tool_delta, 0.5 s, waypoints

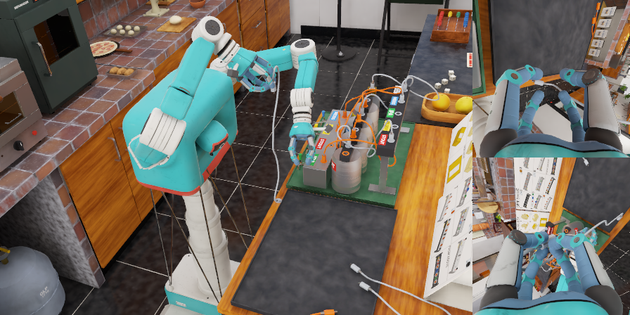R 21 616 1147, 69 70 -17, -36 54 76, 7, tips 0 -14 122, 4 0 116, 0 6 116, -15 0 121. L 114 966 1259, -9 69 -71, 62 -52 -58, 36, tips 0 25 123, 25 0 123, 0 -25 123, -25 0 123. Base. Camera 1138, -7 59 80, 99 11 0

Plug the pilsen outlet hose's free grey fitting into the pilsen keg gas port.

R499499499500500500493t499518488i481500484m500480484r533501471 L500499501500500500501t500500500i500500500m500500500r500500500 B500500500
